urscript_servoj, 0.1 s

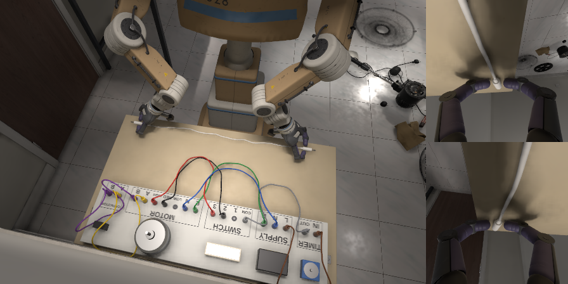R joints 81 4 -135 78 -80 -13 165, 373 -337 1, 8 -61 -79, 99 13 0, 22, tips 0 -19 130, 0 19 130. L joints 80 -2 -136 75 -81 -9 167, 369 307 1, 8 61 -79, -99 12 0, 21, tips 0 19 129, 0 -19 130. Torso joints 584. Base. Camera 836 91 890, -44 -12 -89, -20 98 -4
servoj([1.4098, 0.0683, -2.3557, 1.3612, -1.3982, -0.2283, 2.8797]) # right
rq_move(211) # right
set_thumb([0.000, -0.019, 0.130]) # right
set_index([0.000, 0.019, 0.130]) # right
servoj([1.3997, -0.0308, -2.3649, 1.3084, -1.4145, -0.1642, 2.9216]) # left
rq_move(213) # left
set_thumb([0.000, 0.019, 0.129]) # left
set_index([0.000, -0.019, 0.130]) # left
set_torso([0.584])
set_base([0.000, 0.000, 0.0000])

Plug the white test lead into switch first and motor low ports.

servoj([1.4071, 0.0687, -2.3570, 1.3576, -1.3940, -0.2280, 2.8767]) # right
rq_move(213) # right
set_index([0.000, 0.018, 0.130]) # right
servoj([1.3959, -0.0316, -2.3666, 1.3029, -1.4093, -0.1640, 2.9177]) # left
rq_move(229) # left
set_thumb([0.000, 0.016, 0.128]) # left
set_index([0.000, -0.012, 0.128]) # left
